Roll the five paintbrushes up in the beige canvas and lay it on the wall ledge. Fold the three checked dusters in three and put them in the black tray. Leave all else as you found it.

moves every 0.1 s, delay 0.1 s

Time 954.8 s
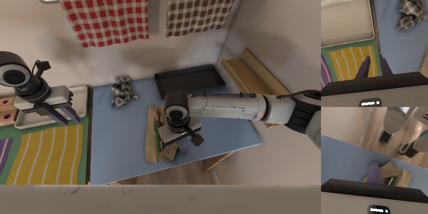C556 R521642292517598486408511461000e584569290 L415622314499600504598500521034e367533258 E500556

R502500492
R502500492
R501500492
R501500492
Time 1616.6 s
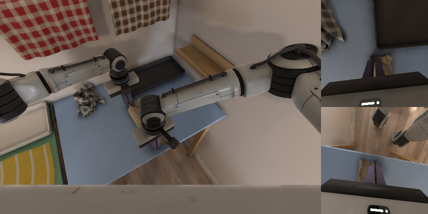C555 R494642300500600500415500447004e564547305 L461642351499600501585500553007e411560296 E500556

hold
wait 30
L500500500500500500504
L499500500500500500515
L499500500
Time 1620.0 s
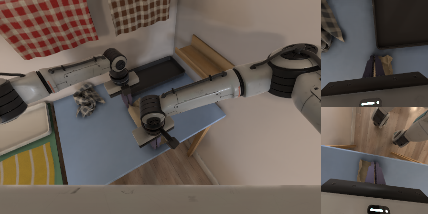C555 R494642300500600500415500447004e564547305 L461642351499600501585500553007e411560296 E500556

L500499500
hold
hold
hold
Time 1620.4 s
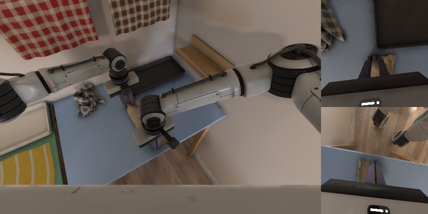C556 R494642300500600500415500447004e564547305 L461642351499600501585500553022e411560296 E500556

hold
hold
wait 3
L500498500
L500496500500500500506
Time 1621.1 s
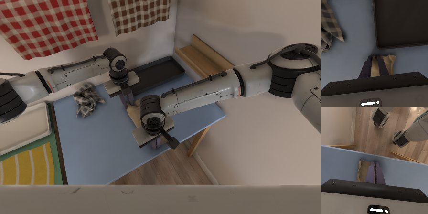C556 R494642300500600500415500447004e564547305 L461642351499600501585500553022e411560296 E500556

L500493500
L500491499501500501512
L501488499
L501487500501500501506
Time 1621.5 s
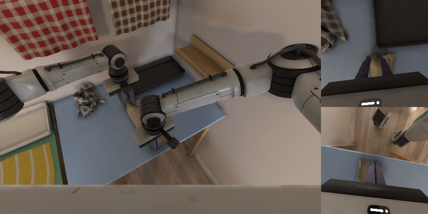C556 R494642300500600500415500447004e564547305 L461638350498600502585500553034e410559296 E500556

L501488499
L502489497501500500508
L504491494
L505494492499500500508
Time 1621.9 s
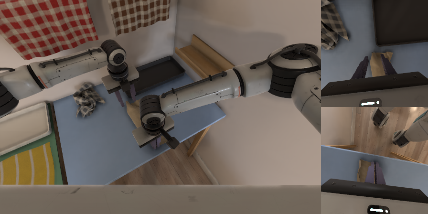C556 R494642300500600500415500447004e564547305 L462633349498600504585500553048e409556297 E500556

L507496490
L508498489499500499508
L507499488499500499500
L507499488498500499500
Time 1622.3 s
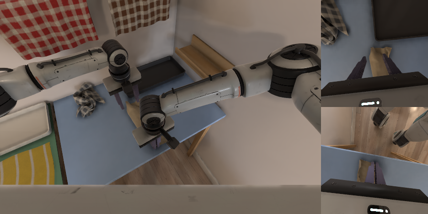C556 R494642300500600500415500447004e564547305 L465631346498600503585500553063e408556296 E500556

L507500489
L507501489
L506502489499500500500
L506503490
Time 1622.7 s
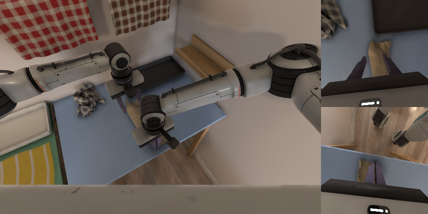C556 R494642300500600500415500447004e564547305 L468631340499600501585500553064e407557296 E500556

L506503491499500499500
L505502492
L504501494
L502501496
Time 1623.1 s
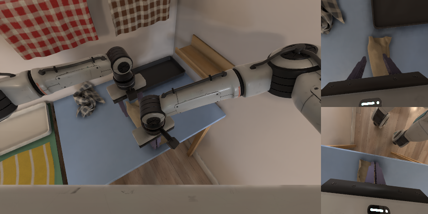C556 R494642300500600500415500447004e564547305 L470632336500600500585500553064e407558295 E500556

hold
hold
hold
L501501500499500500503
